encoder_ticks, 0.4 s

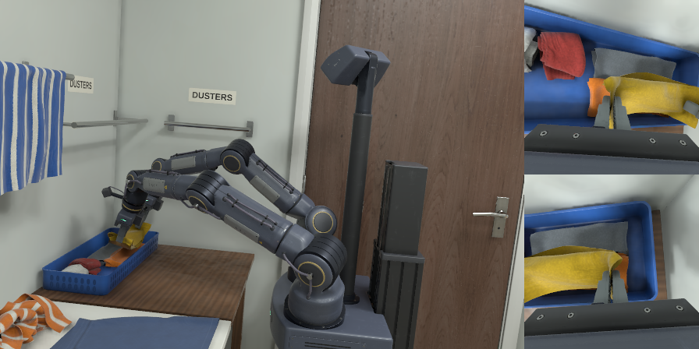R joints -17 57 -56 57 38 58 -29, 688 -302 103, 35 4 -94, 1 -100 -4, 3. L joints -21 73 24 36 -41 60 41, 688 -125 102, 35 -26 -90, 0 -96 28, 6. Torso joints 420. Base. Camera 131 1373 552, 8 -99 -13, -99 -9 8
1854,2699,1408,2696,2484,2712,1719,3,1809,2878,2320,2453,1587,2736,2517,6,420,0,0,2048

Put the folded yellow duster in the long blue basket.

1891,2740,1430,2657,2496,2686,1720,0,1811,2937,2320,2382,1591,2723,2482,4,420,0,0,2048
